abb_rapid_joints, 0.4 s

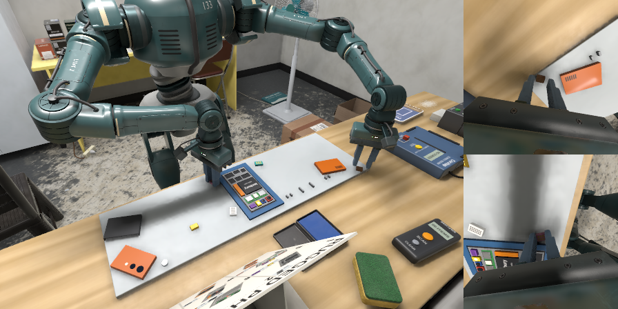R joints 71 30 -95 109 -111 82 -27, 377 -76 27, 0 0 -100, -95 -31 0, 18. L joints 80 44 -98 66 90 -74 -27, 556 338 44, 0 0 -100, -77 -64 0, 26. Torso joints 403. Base. Camera 869 -296 533, -68 40 -61, 51 86 -1
T_ROB_R: MoveAbsJ [70.7,29.7,-94.9,108.6,-110.5,82.1,-26.8], vmax, fine, tool0;
T_ROB_R: g_MoveTo 17.6;
T_ROB_L: MoveAbsJ [80.4,44.1,-97.9,66.2,89.5,-74.0,-27.5], vmax, fine, tool0;
T_ROB_L: g_MoveTo 26.4;
Set_torso [403.0];
Set_base [0.0,0.0,0.0];

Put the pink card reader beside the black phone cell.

T_ROB_R: MoveAbsJ [72.5,30.0,-93.9,110.1,-108.5,83.7,-28.3], vmax, fine, tool0;
T_ROB_R: g_MoveTo 11.7;
T_ROB_L: MoveAbsJ [80.3,44.0,-97.9,66.1,89.5,-74.0,-27.5], vmax, fine, tool0;
